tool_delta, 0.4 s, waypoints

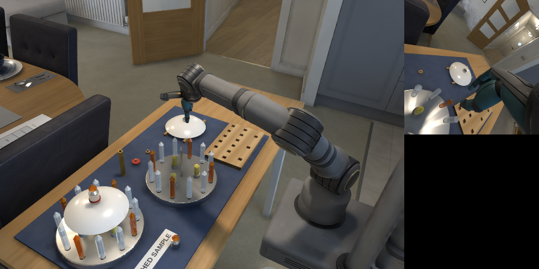R -25 567 882, 0 100 1, -1 -1 100, 16, tips 13 20 105, 13 59 106, 6 37 62. Base. Camera 1607, 2 59 81, 100 -4 0

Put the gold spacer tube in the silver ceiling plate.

R500500500500500500501t500500500i500500500m500500500 B539512500
